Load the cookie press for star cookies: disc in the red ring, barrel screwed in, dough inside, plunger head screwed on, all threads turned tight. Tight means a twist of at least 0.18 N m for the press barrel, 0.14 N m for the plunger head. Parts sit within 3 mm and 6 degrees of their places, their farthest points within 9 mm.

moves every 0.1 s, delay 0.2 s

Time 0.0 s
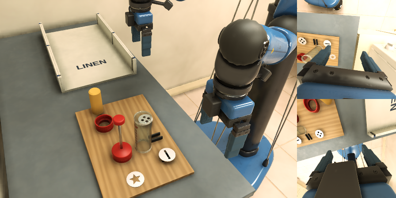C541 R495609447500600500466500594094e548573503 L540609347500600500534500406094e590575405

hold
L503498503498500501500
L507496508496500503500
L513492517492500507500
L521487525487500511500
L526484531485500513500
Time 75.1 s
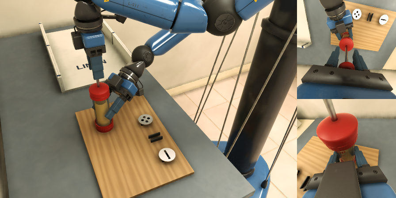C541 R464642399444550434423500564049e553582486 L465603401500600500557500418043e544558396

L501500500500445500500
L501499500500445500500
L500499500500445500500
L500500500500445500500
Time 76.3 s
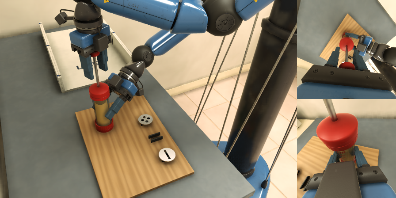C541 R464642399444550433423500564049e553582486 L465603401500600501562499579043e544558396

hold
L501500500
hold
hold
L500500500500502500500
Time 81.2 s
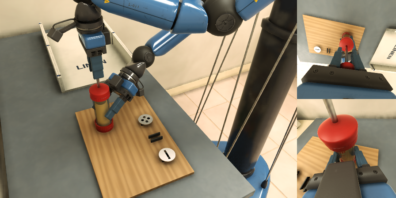C541 R464642399443549434424500565049e554582486 L465604401500600500459500591031e544558396

R500500500500499500500
hold
hold
R502498501 L500498500
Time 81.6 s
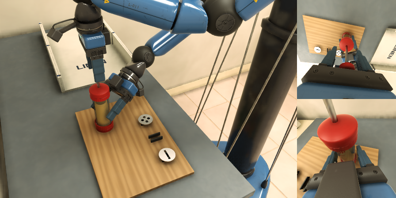C541 R464642399444549434424500565070e553582486 L465604401500600500460500592062e544558396

R505495505 L500493500500500502500
R511492512500499499500 L499484500500500505500
R517486521 L499474500500500507500
R522483526500500500500 L499467501501500509500
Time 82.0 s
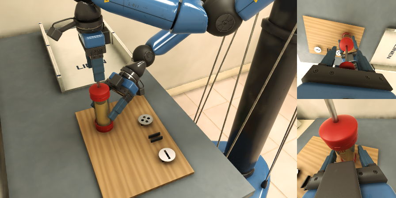C541 R467640402444550433423500564070e557582489 L465600400497600500460498592062e545559396

R524482528 L498464501501500510500
R521483525 L498468500500500509500
R515488518 L499477500500500506500
R509493510 L499487500500500503500
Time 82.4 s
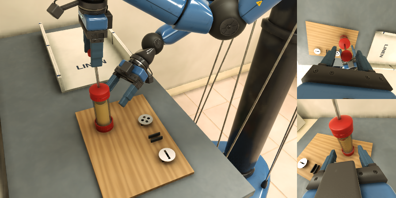C541 R475633412444550434423500564070e570580499 L464587401484599501461492592062e547561395

hold
hold
R499500500 L500500500
L500499500
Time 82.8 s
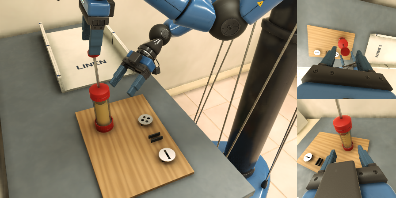C541 R479631416444550434423500564070e573579501 L464583401480598501461491592062e547561396

hold
hold
hold
hold
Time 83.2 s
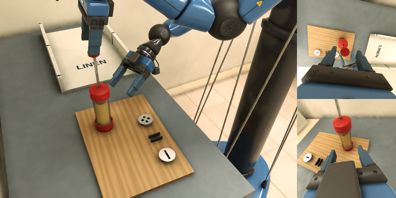C541 R479630416444550433423500564070e573579501 L464582401480598501461491592062e547561395

hold
hold
hold
hold
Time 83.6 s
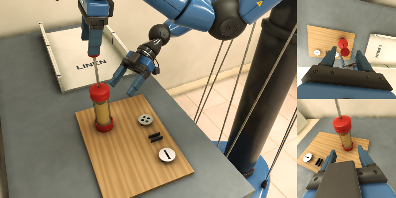C541 R478631416444550434423500564070e573579501 L464582401480598501461491592062e547561395

hold
hold
hold
hold
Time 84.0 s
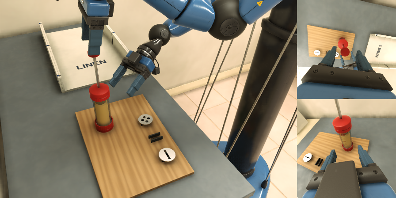C541 R479631416444550433423500564070e573579501 L464582401480598501461491592062e547561395

hold
hold
hold
hold
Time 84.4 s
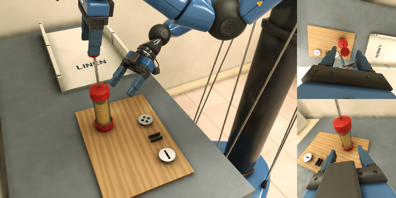C541 R478631416444550433423500564070e573579501 L464582401480598501461491592062e547561395

done
